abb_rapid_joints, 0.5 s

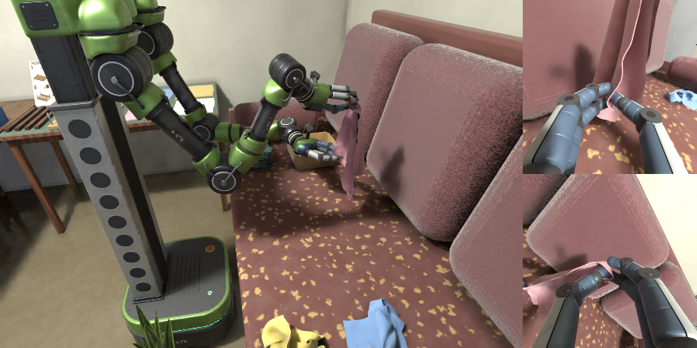R joints 6 29 124 26 -113 31, 683 -221 1120, 97 1 -26, 23 -53 82, 0, tips 0 -6 146, 12 5 148, -12 2 147. L joints -20 19 80 80 -62 17, 671 -154 905, 75 -66 -11, -66 -75 0, 0, tips 0 4 145, 12 -5 147, -12 -4 147. Torso joints 519. Base. Camera 322 -1043 1454, 9 83 -55, 99 -14 -5
T_ROB_R: MoveAbsJ [5.7,28.6,124.4,26.3,-113.1,31.1], vmax, fine, tool0;
T_ROB_R: g_MoveTo 0.0;
T_ROB_R: Set_thumb [0.0,-6.0,145.5];
T_ROB_R: Set_index [11.5,4.8,147.6];
T_ROB_R: Set_middle [-11.5,1.7,146.8];
T_ROB_L: MoveAbsJ [-20.4,18.7,80.1,79.6,-62.4,16.7], vmax, fine, tool0;
T_ROB_L: g_MoveTo 0.0;
T_ROB_L: Set_thumb [0.0,4.5,145.5];
T_ROB_L: Set_index [11.5,-5.4,146.7];
T_ROB_L: Set_middle [-11.5,-3.6,146.8];
Set_torso [518.6];
Set_base [0.0,0.0,0.0];

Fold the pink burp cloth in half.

T_ROB_R: MoveAbsJ [6.7,27.0,122.6,29.6,-110.5,32.3], vmax, fine, tool0;
T_ROB_R: Set_thumb [0.0,21.3,128.3];
T_ROB_R: Set_index [11.5,-18.9,134.7];
T_ROB_R: Set_middle [-11.5,-19.9,134.5];
T_ROB_L: MoveAbsJ [-14.6,17.7,87.0,75.8,-70.1,25.4], vmax, fine, tool0;
T_ROB_L: Set_thumb [0.0,-22.3,128.6];
T_ROB_L: Set_index [11.5,16.0,135.4];
T_ROB_L: Set_middle [-11.5,17.8,134.9];
Set_base [0.1,0.0,0.0];
